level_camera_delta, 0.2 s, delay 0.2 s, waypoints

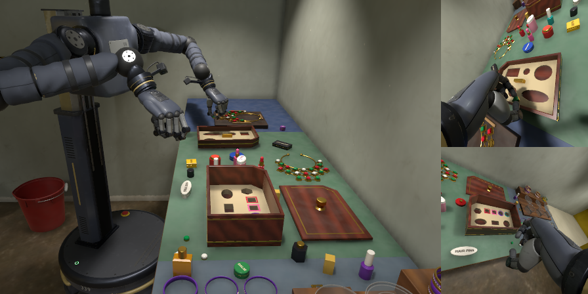R -121 307 755, 4 100 -3, 85 -5 -52, 16, tips 17 25 106, 17 68 108, 6 44 74, -10 40 66, -21 39 60. L -9 432 1328, 3 100 -3, -70 5 71, 6, tips 17 -26 106, 20 -50 107, 7 -44 67, -10 -41 60, -21 -40 54. Base. Camera 1290, 1 39 92, 100 -2 0

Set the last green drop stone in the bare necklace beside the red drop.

R500500500500500500501t500500500i500500500m500500500r500500500l500500500 L521518624500537500494t500498499i500504498m500499497r500499497l500499498 B500500500
